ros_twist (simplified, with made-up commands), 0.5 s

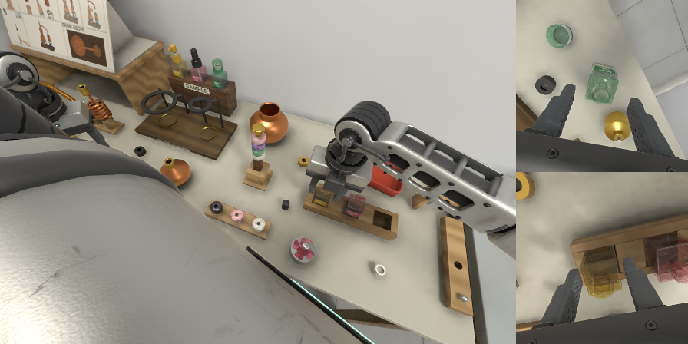R 374 56 61, 0 0 -100, 25 -97 0, 47. L 108 567 93, 0 1 -100, -87 49 0, 59. Base. Head 37 57. Camera 96 42 501, 43 33 -84, 60 -80 0

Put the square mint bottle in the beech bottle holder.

right_twist: {linear: {x: 0.000, y: 0.000, z: 0.072}, angular: {x: 0.00, y: 0.00, z: 0.00}}
right_gripper: {position: 0.047}
left_twist: {linear: {x: 0.001, y: 0.001, z: -0.071}, angular: {x: -0.01, y: 0.01, z: -0.01}}
left_gripper: {position: 0.059}
cmd_vel: {linear: {x: 0.000, y: 0.000}, angular: {z: 0.000}}
head: {pan: 0.00, tilt: 0.00}
